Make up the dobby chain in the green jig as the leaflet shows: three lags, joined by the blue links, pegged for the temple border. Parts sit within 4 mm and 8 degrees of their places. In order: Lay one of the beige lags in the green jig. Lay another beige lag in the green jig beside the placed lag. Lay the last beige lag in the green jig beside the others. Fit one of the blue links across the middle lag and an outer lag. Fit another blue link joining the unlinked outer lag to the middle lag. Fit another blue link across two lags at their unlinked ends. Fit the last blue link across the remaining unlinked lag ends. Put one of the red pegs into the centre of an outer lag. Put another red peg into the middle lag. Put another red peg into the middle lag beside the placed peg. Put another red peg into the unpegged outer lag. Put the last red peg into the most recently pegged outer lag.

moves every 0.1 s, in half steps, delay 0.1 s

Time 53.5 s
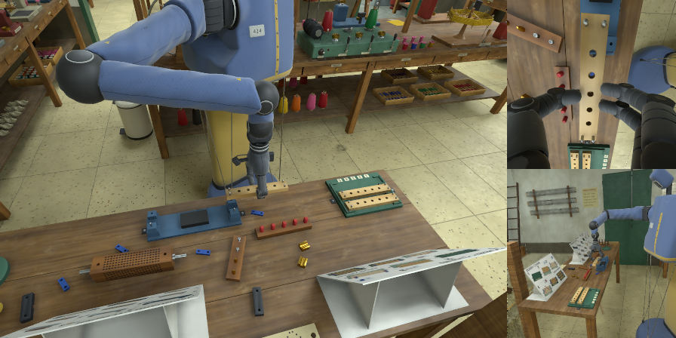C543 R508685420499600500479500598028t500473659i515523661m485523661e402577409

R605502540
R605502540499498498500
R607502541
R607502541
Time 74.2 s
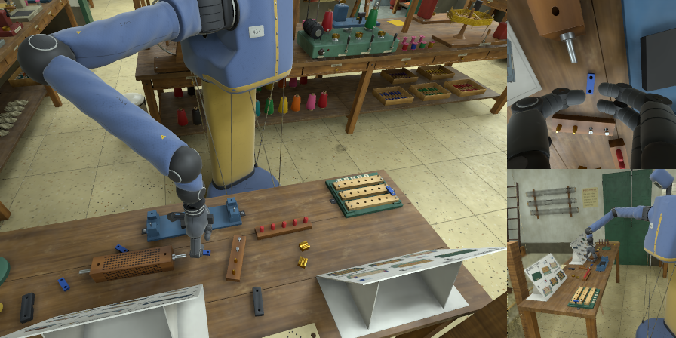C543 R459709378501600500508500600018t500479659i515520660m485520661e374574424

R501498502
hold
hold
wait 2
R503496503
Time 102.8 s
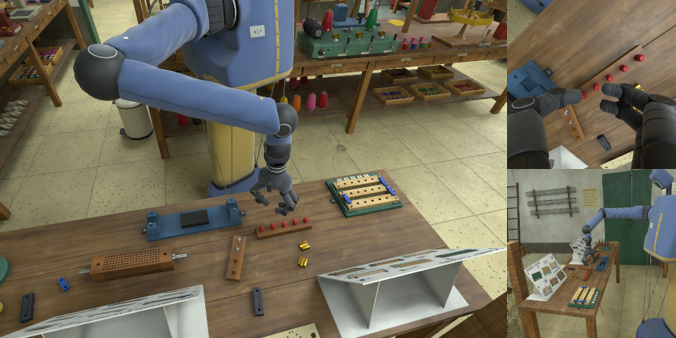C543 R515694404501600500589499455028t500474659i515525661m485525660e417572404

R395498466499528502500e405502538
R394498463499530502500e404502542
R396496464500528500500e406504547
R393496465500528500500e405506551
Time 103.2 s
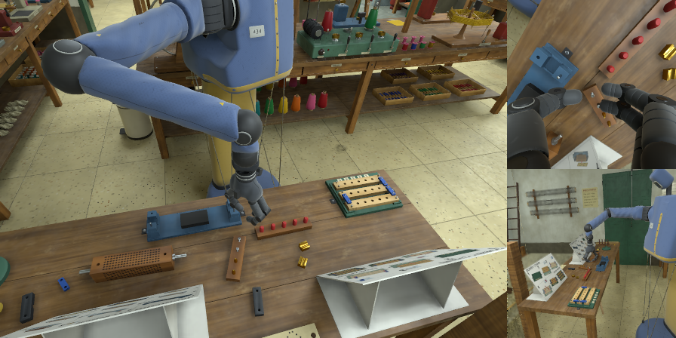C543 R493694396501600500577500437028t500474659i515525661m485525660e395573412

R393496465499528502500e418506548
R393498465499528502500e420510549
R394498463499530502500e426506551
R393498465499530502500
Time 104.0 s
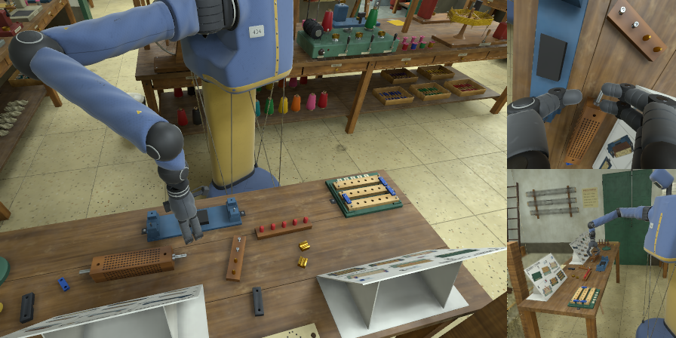C543 R447694380501600501545500411028t500474659i515525661m485525660e362576435

R393496465499528502500
R396496464499528502500
R393498465499528502500
R393496465499528502500
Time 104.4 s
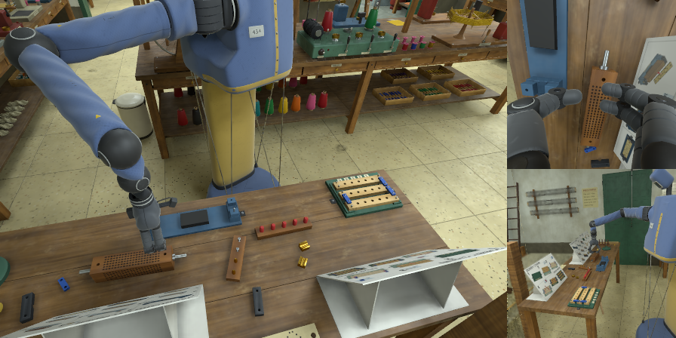C543 R425694372501600500525500403028t500474659i515525661m485525660e352577444

R392496465499528502500
R393498465498528499500
R395500466498530499500
R393502465499530502500
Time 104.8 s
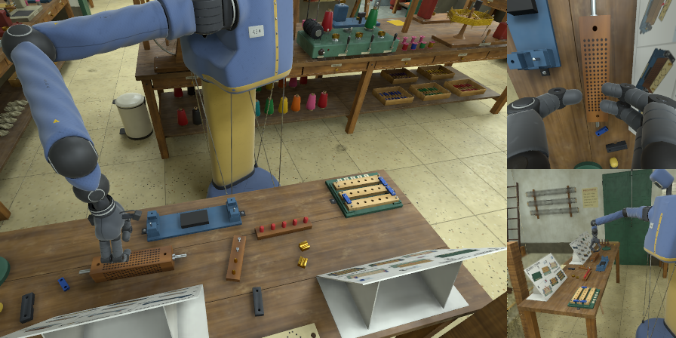C543 R402694365501600501505500400028t500474659i515525661m485525660e346577451

R395504466499528502500e498506508
R395508466498528501500e499506504
R395510466498528501500e503506497
R399516467498526501500
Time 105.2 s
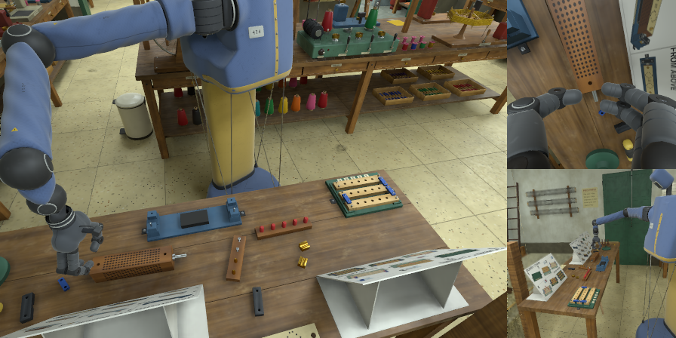C543 R379696357501600501483501401028t500474659i515525661m485525660e344578454

R403526468499526502500
R413532471499524502500
R432540477498518501500
R456540487497512503500
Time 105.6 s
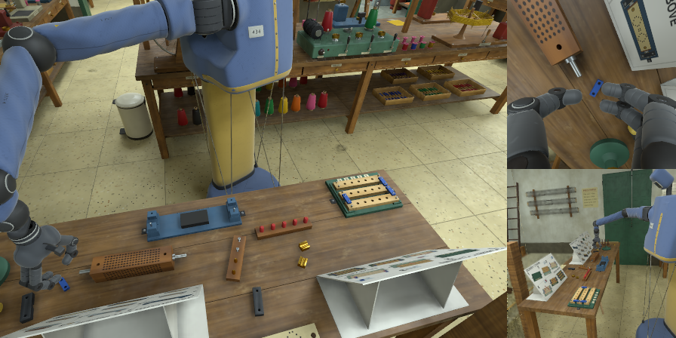C543 R359703350501600501466501406028t500474659i515525661m485525660e346578451

R478534495
R496520501
hold
R503498503
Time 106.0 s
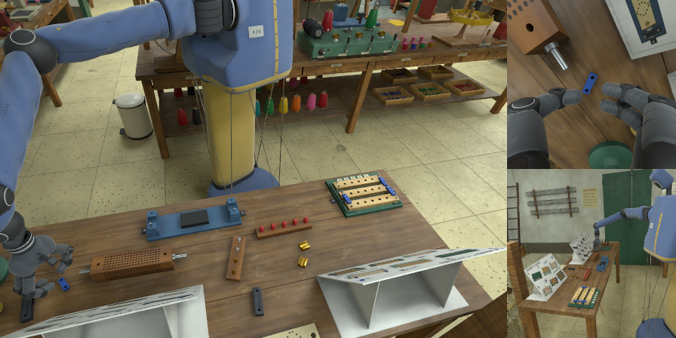C543 R354710348500600500462500407028t500474659i515525661m485525660e348579449

hold
hold
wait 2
R501494502
hold
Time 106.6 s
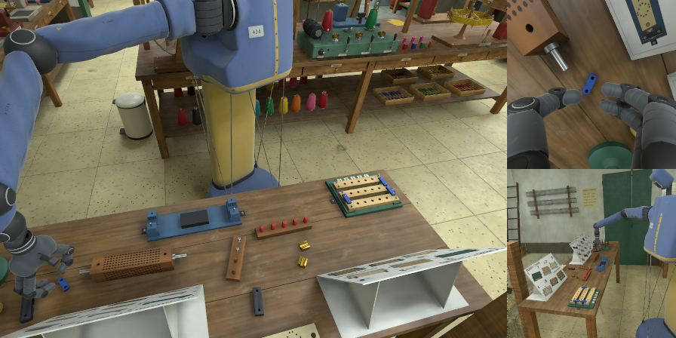C543 R355710348500600500462500407028t500474659i515525661m485525660e348579449

hold
hold
R503510503500502500500
R503526503
R503536505
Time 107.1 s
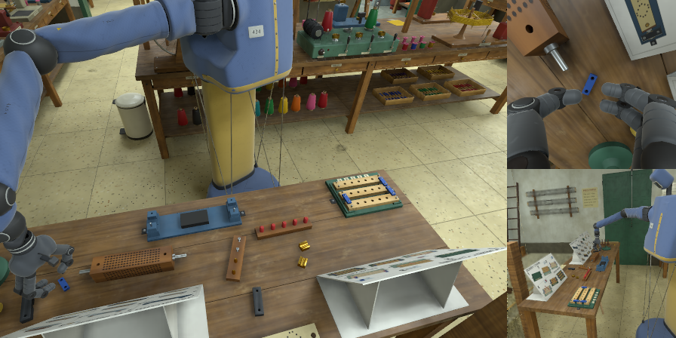C543 R355710348500600500462500408028t500474659i515525661m485525660e348579448

R503538505
R503530505
R503518503
R501506504
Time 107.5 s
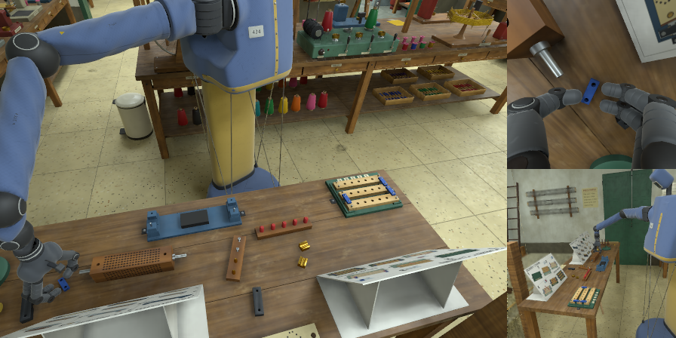C543 R355719348500600500461500408028t500474659i515525661m485525660e351580445

hold
hold
hold
Rt500506500i500494500m500495500
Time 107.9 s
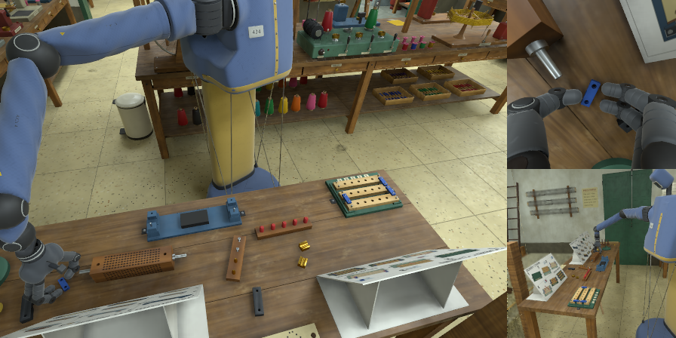C543 R355720348500600500461500408028t500474659i515525661m485525660e351580445

hold
Rt500505500i500494500m500495500
Rt500503500i500494500m500494500
Rt500503500i500494500m500495500
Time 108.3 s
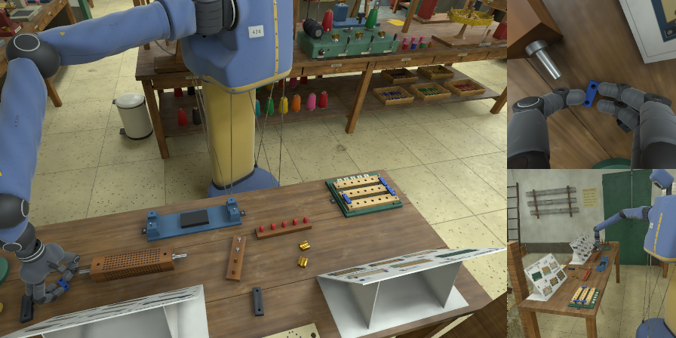C543 R355720348500600500461500408017t500479659i515519661m485520660e351580445

Ri500494500m500494500
Rt500504499i500494499m500494499
Rt500504499i500494499m500494499
Rt500500499i500499499m500499499
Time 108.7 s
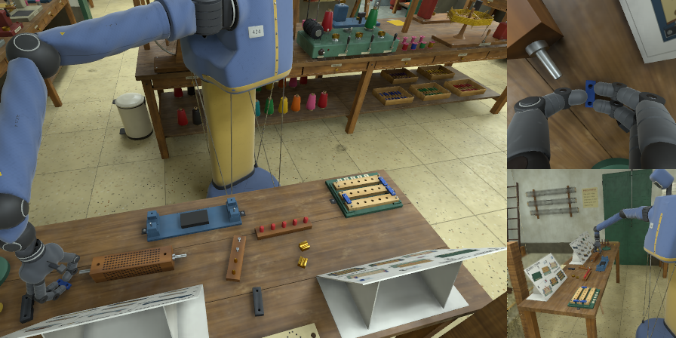C543 R355720348500600500461500408008t500482659i515513661m485513660e351580445

Rt500502498i500498498m500499499
Rt500504497i500496497m500498498
Rt500505497m500497498
R501490502
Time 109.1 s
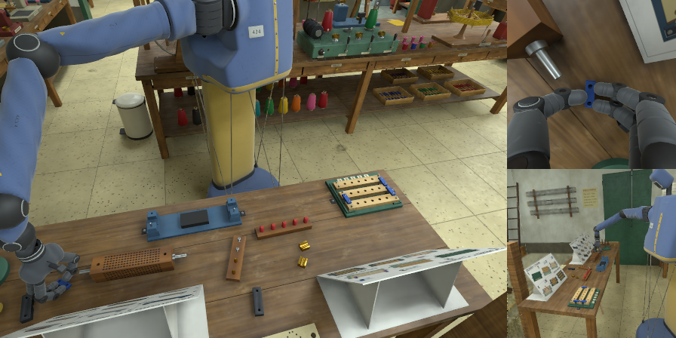C543 R355720348500600500461500408008t500482659i515513660m485513660e351580445

R501478502t500506497i500495498m500496498
R501466504
R501458504501500498500
R499458504
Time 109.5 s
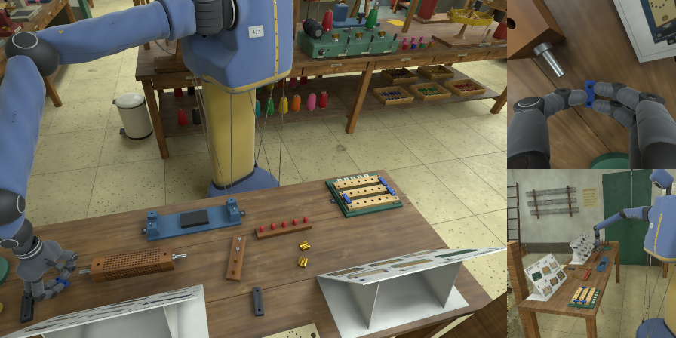C543 R355716348500600500461500408008t500482659i515513661m485513660e350580447

R501466502
R501478502
hold
R499494502
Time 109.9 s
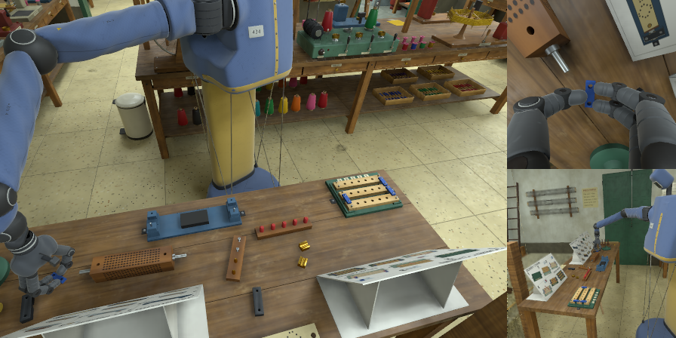C543 R355710348501600500462500408008t500482659i515513661m485513660e348579449

hold
hold
hold
R508476507500498500500
R520456510500496500500
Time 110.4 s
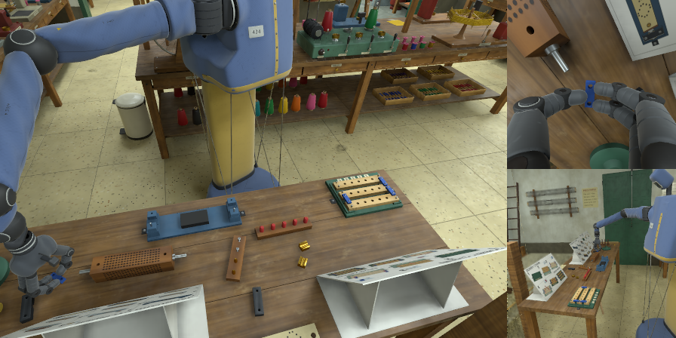C543 R355710348501600500461500408008t500482659i515513661m485513660e348579449

R544444522500490500500
R572444532500482500500
R590454540499476502500
R600466543502474501500
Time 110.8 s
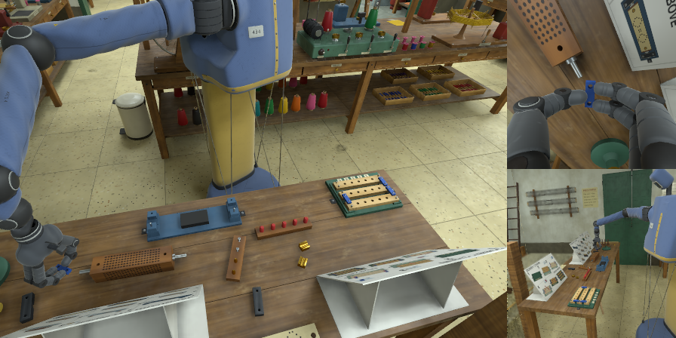C543 R364700352501600500469500405008t500482659i515513661m485513660e344578454

R602476544502472501500
R604482544502472499500
R603486546502474499500
R603490546501474498500
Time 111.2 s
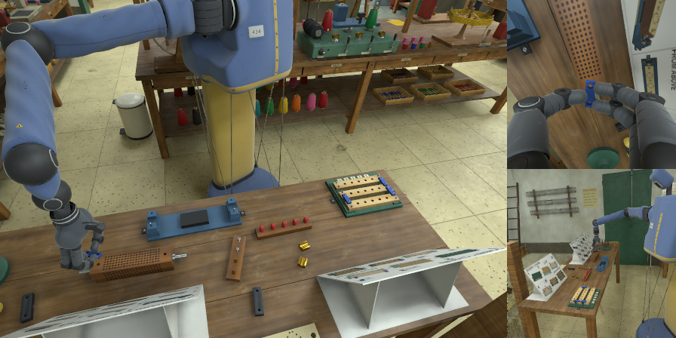C543 R385695360499600499488499401008t500482659i515513661m485513660e343577456

R606492545501472498500
R607494545502472499500
R606494545502472499500
R606496545501472498500
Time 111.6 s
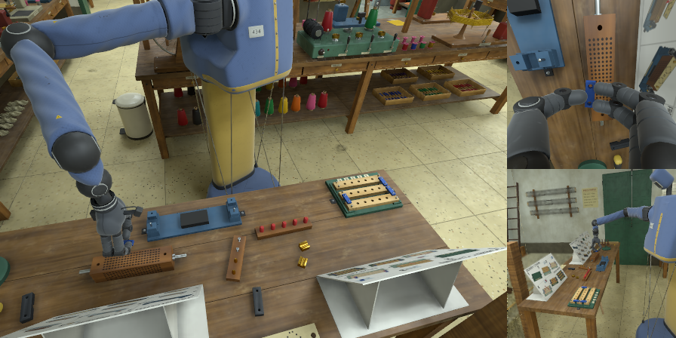C543 R407694370500600500508500400008t500482659i515513661m485513660e345577453

R605496547500472500500
R607496547500472500500
R606498545502474499500
R606498545502474499500
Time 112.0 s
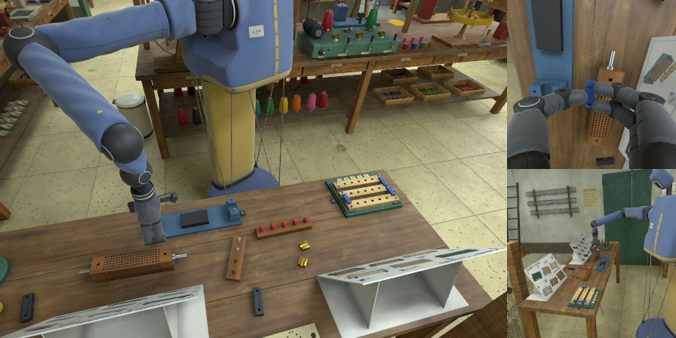C543 R429693379499600499528499404008t500482659i515513661m485513660e351578446

R606496545501472498500
R605496547500472500500
R605496547500472500500
R606498545501472498500
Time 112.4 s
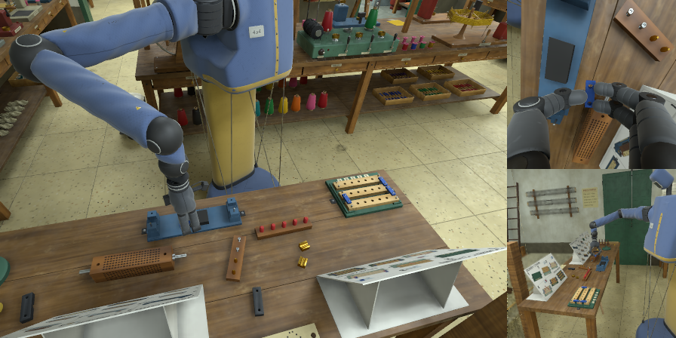C543 R451694388500600500547500412008t500482659i515513661m485513660e360579436

R605496547501472498500e568474441
R603496546500474500500
R615494550500470500500
R616496550500470500500i500494497m500497499
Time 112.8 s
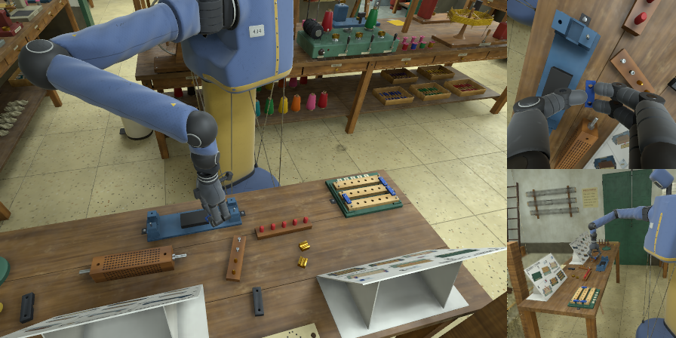C543 R472694396500600500563500422008t500482659i515513661m485513660e373578425

R603498546502472501500
R603498546500472500500
R604496544501474498500
R605496547501474498500
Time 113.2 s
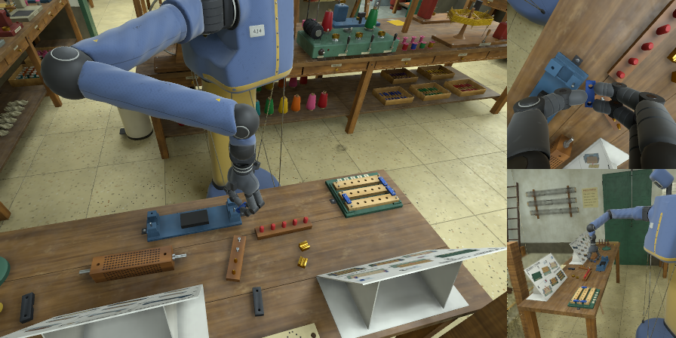C543 R495694406499600500578500437008t500482659i515513661m485513660e393578413

R603496546500472500500
R603498546500472500500
R606496545501474498500
R607496547501474498500
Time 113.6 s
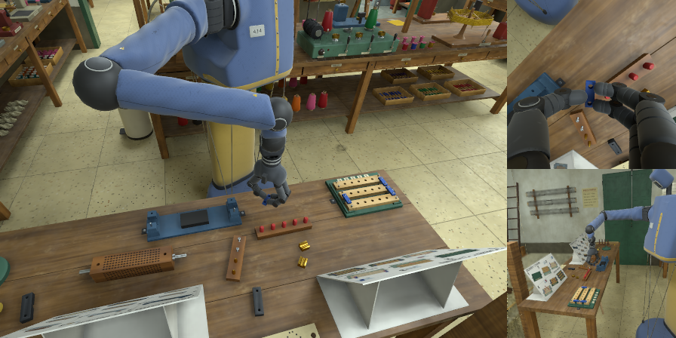C543 R517694415500600500589500454008t500482659i515513661m485513660e415580404

R603496546500472500500
R603498546500472500500
R605498547498472499500
R601500545499474498500
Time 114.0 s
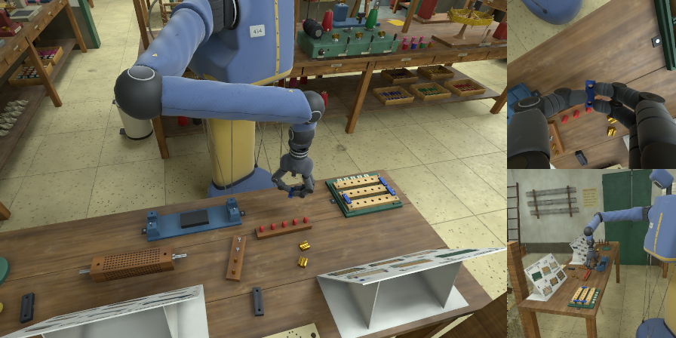C543 R540694424500600500596500473008t500482659i515513661m485513660e440582399

R603502546501472498500
R603504546500472500500
R604506544498472499500
R604510544498474499500
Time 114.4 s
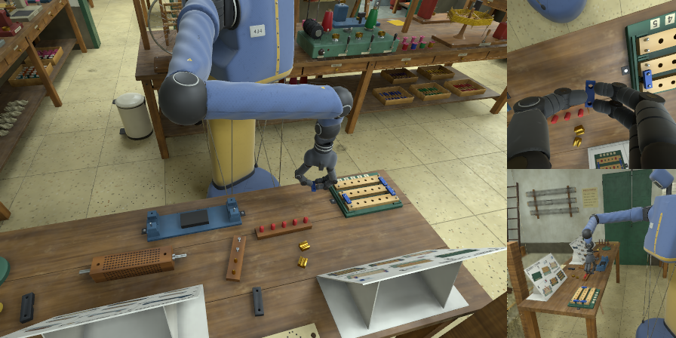C543 R561695433500600501600500493008t500482659i515513661m485513660e464585399

R601518545499474498500
R593524543501476498500
R579532537500480500500e613414522
R559536526498484499500e606378524
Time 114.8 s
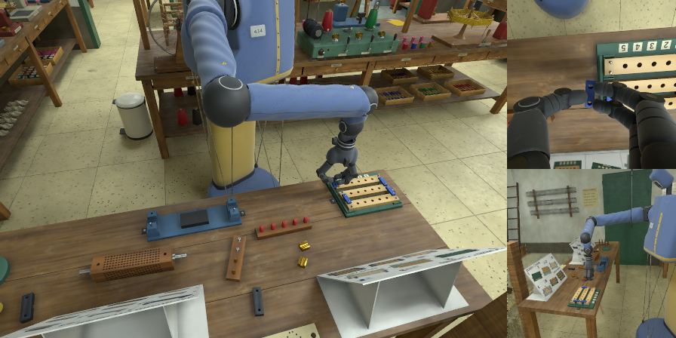C543 R583699442500600501599500512008t500482659i515513661m485513660e487589402

R540530514499488498500
R519522508
R499518504
hold
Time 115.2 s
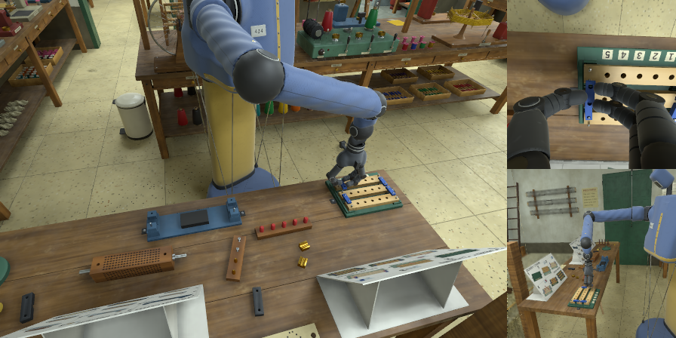C543 R592706446500600500598500520008t500482659i515513661m485513660e502575406

hold
hold
hold
hold
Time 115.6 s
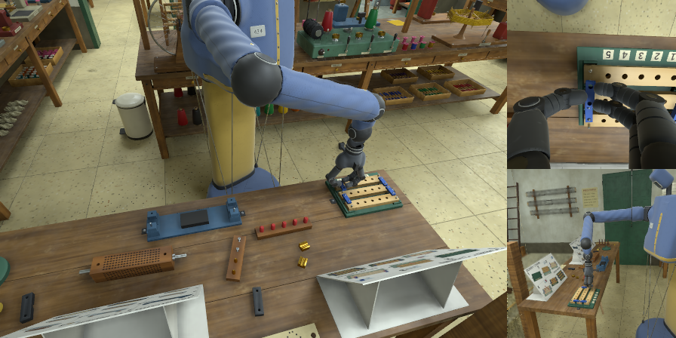C543 R592707446501600501598499520008t500482659i515513661m485513660e502576406

R498498501
hold
hold
hold
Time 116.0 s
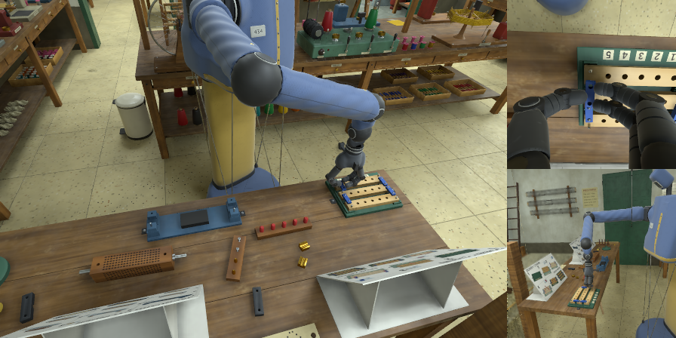C543 R591707446501600501598499520008t500482659i515513661m485513660e501576406

R501506502498498501500
R501514502
R501516504499498502500
R499514502
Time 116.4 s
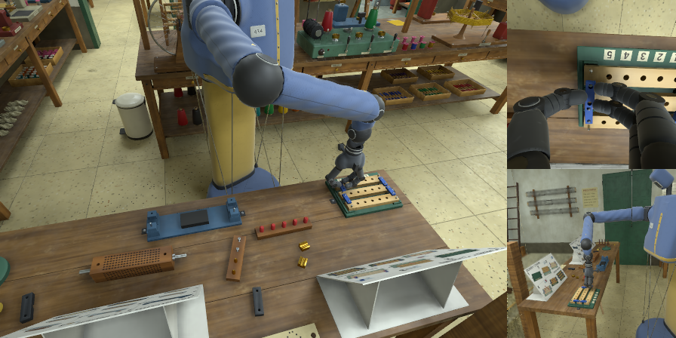C543 R591709445500600500598500521008t500482659i515513661m485513660e503577406

R499514502
R499512502
hold
hold
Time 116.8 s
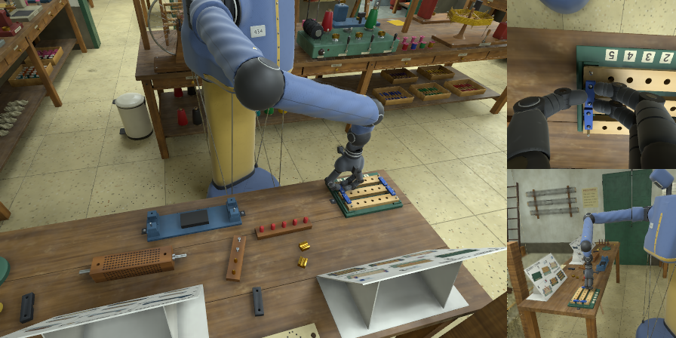C543 R591712445499600500598501522008t500482659i515513660m485513660e503579406

Rt500504498i500496498m500498499
Rt500501499i500498499m500499499
Rt500499500i500501500m500501500
Rt500498500i500503500m500502500
Rt500496500i500504500m500504500
hold
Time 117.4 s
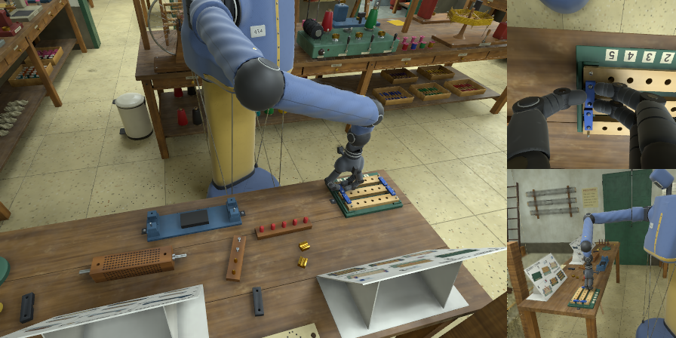C543 R591712445499600500598501522011t500480659i515514660m485514660e503579406

R501498502t500499500i500504500m500504500
Rt500502500m500502500
R501494504t500501500i500503500m500503500
R499476504
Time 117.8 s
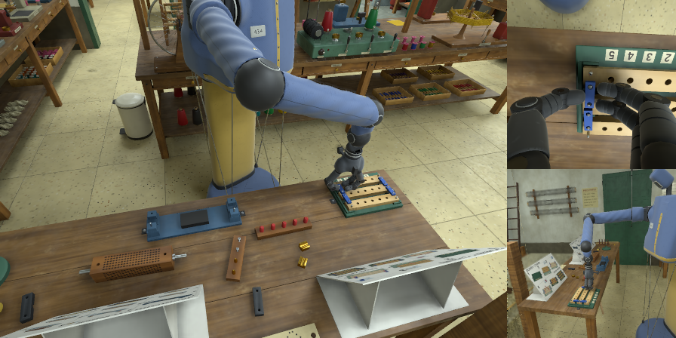C543 R591712446499600500598501522016t500479659i515518660m485518660e503579406

R498454499500498500500
R488436490500488500500
R478430483500476500500e469442491
R472442477499468502500e464446489
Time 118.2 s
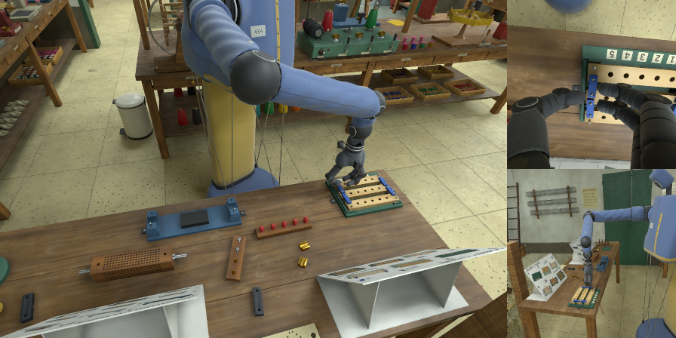C543 R590703444500600500596500527018t500479659i515519660m485520660e501574405

R469460472499464502500e463462491
R467478471499462502500e459478490
R468480469500462500500e461476492
R467486471499462502500e459482490
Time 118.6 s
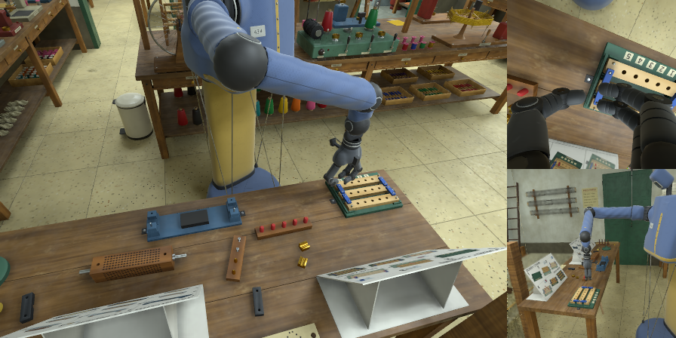C543 R583695438500600500586500552018t500479659i515520660m485520660e493565403

R468490469499464502500e464486493
R467492471499464502500
R465496471500464500500
R468492469500462500500
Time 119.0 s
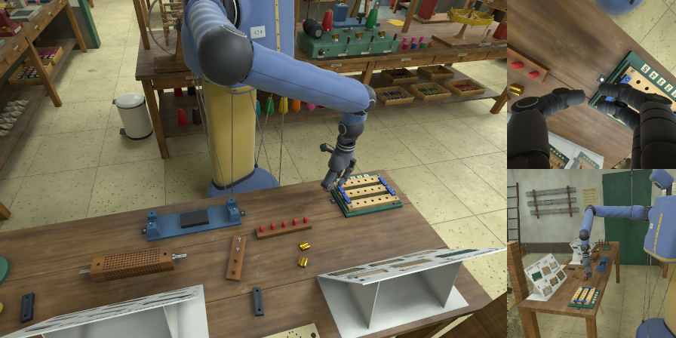C543 R576694431500600500568500573018t500479659i515520660m485520660e485561402

R467498471500462500500
R467498471499462502500
R465498471499462502500e468488496
R467498471498464499500e467484498
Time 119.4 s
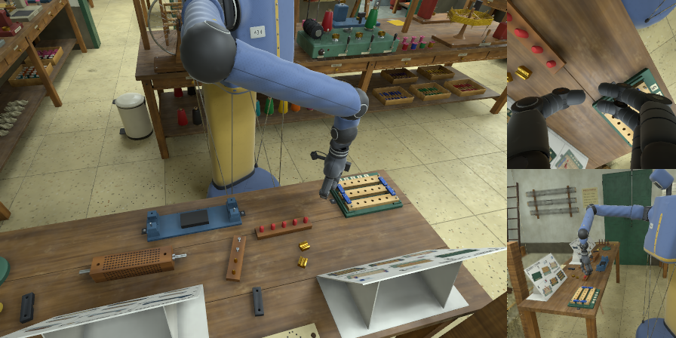C543 R569694424500600500545500589018t500479659i515520660m485520660e476558401

R467498471498464499500e463488497
R467500471500464500500
R466502469499462502500
R468506469499462502500
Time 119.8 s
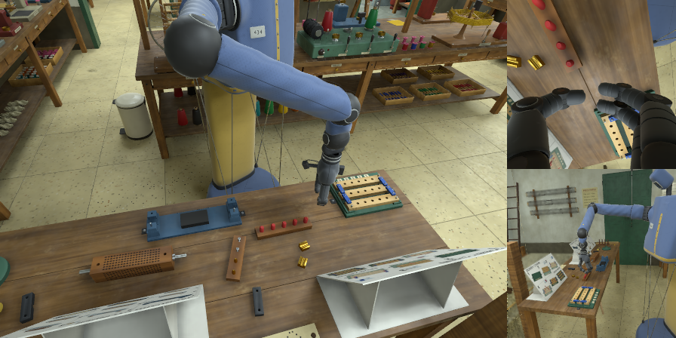C543 R561694417500600500519500598018t500479659i515520660m485520660e469555400

R468508469500462500500
R467512471498464499500
R466518473498466499500
R472524477500470500500e482506499
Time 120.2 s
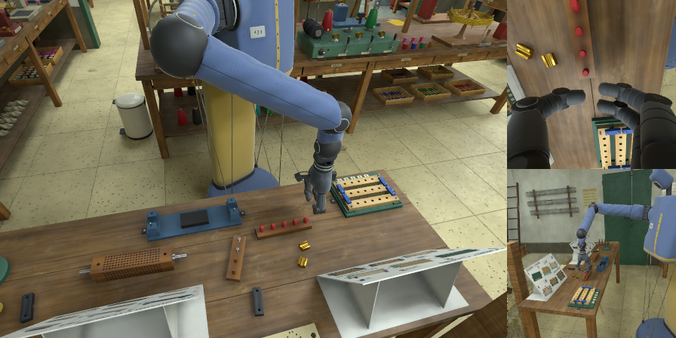C543 R554697410500600500492500600018t500479659i515520660m485520660e462555400

R479530481500474500500
R487530488498484501500
R493526496498492501500e491532495
R498514499e493528496
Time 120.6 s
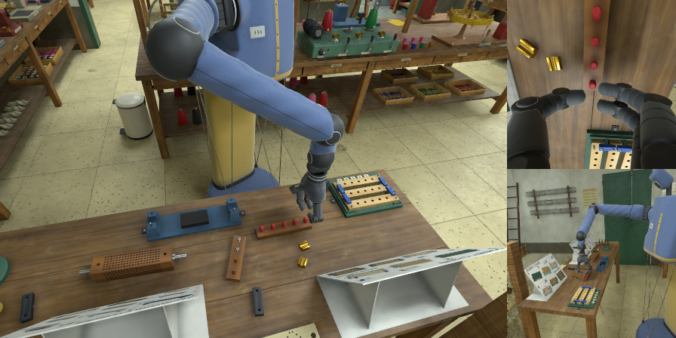C543 R550704406500600500476500597018t500479659i515520660m485520660e460557399

Re490520497
hold
R501498504500500500500
R501498502
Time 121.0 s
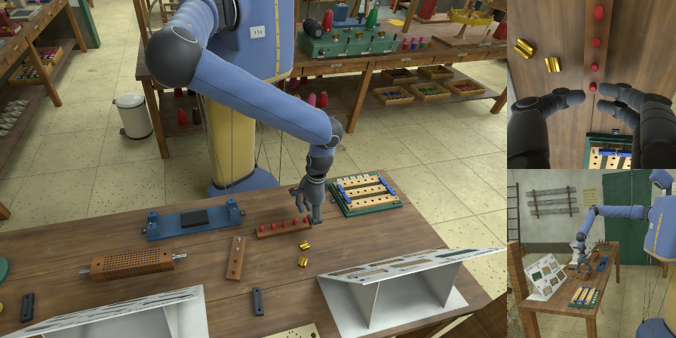C543 R550705406500600500475500597018t500479659i515520660m485520660e459561399

R501514502e497528497
R502530501e491552495
R500538500
R501536502
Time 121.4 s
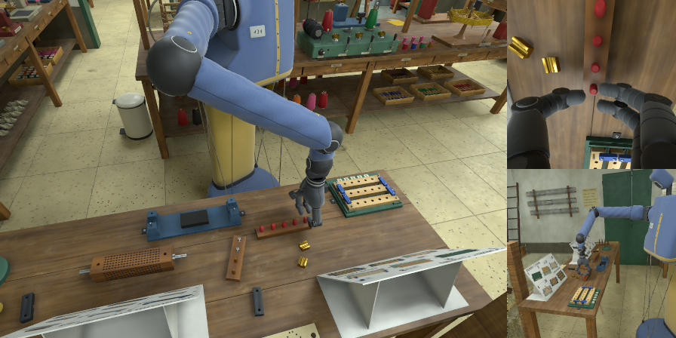C543 R550709406500600500475500597018t500479659i515520660m485520660e458566398

R503526503
R501520504
R499510504
hold
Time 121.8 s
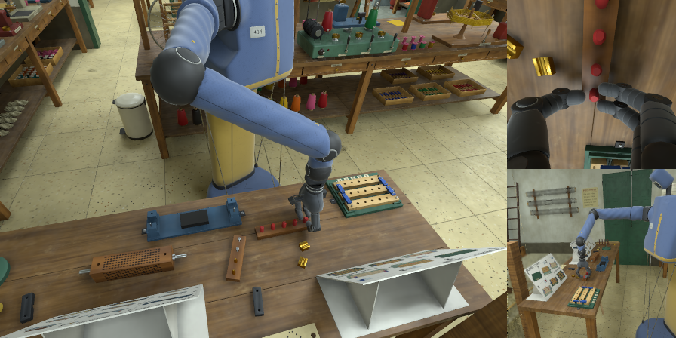C543 R550715406500600500475500597018t500479659i515520660m485520660e459571398

hold
hold
Rt500505500i500495500m500496500
Rt500506500m500495500
Ri500495500m500495500
